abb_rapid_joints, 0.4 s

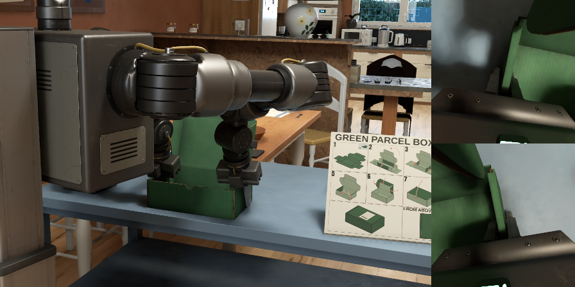R joints 87 17 -108 97 -64 -26 -29, 575 -110 825, 38 5 -93, 27 -96 6, 16. L joints 95 7 -121 105 -69 -19 20, 512 123 820, 30 13 -94, 22 -97 -7, 16. Torso joints 709. Base. Camera -698 -875 1314, 81 55 -22, 56 -83 2
T_ROB_R: MoveAbsJ [87.1,17.3,-107.7,96.6,-64.1,-25.6,-29.4], vmax, fine, tool0;
T_ROB_R: g_MoveTo 15.8;
T_ROB_L: MoveAbsJ [95.1,7.2,-121.4,104.7,-68.9,-19.1,19.7], vmax, fine, tool0;
T_ROB_L: g_MoveTo 16.4;
Set_torso [709.2];
Set_base [0.0,0.0,0.0];

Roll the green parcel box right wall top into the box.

T_ROB_R: MoveAbsJ [87.7,19.5,-107.6,99.0,-60.8,-27.0,-27.8], vmax, fine, tool0;
T_ROB_R: g_MoveTo 7.8;
T_ROB_L: MoveAbsJ [93.7,4.7,-123.2,103.5,-70.3,-22.5,23.0], vmax, fine, tool0;
Set_torso [708.2];
Set_base [-0.1,0.0,0.0];
